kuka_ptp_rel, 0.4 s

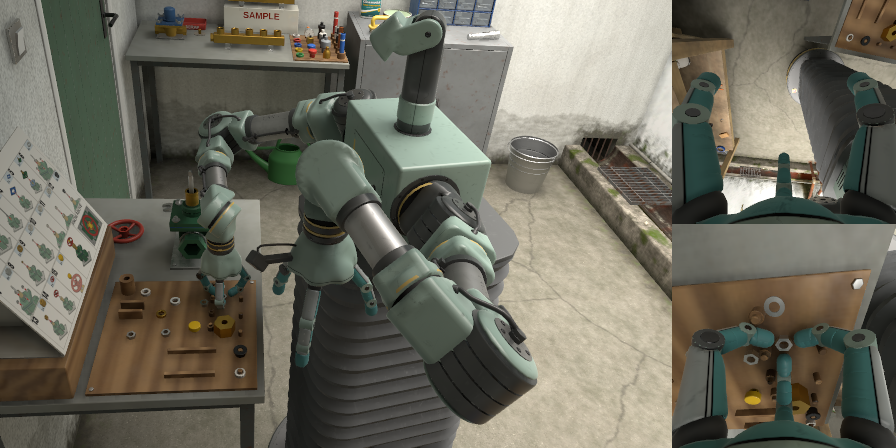R joints 64 41 -95 124 -150 100 99, 354 -161 3, -1 0 -100, -71 70 0, 26, tips 0 -21 132, 18 11 133, -18 11 133. L joints 121 68 -81 136 -104 134 -36, 278 299 366, 0 0 -100, 50 -87 0, 142, tips 0 82 147, 71 -41 147, -71 -41 147. Torso joints 405. Base. Camera 487 890 967, -29 -77 -57, -95 29 9

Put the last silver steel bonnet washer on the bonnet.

R: PTP_REL {A1 -0.06, A2 0.00, A3 0.00, A4 -0.10, A5 -0.02, A6 -0.07, A7 -0.05}
R: GRIP(17.1)
R: SET_thumb({thumb_x 0.0, thumb_y 5.2, thumb_z -0.1})
R: SET_index({index_x -4.1, index_y -3.1, index_z 0.1})
R: SET_middle({middle_x 4.8, middle_y -2.9, middle_z -0.1})
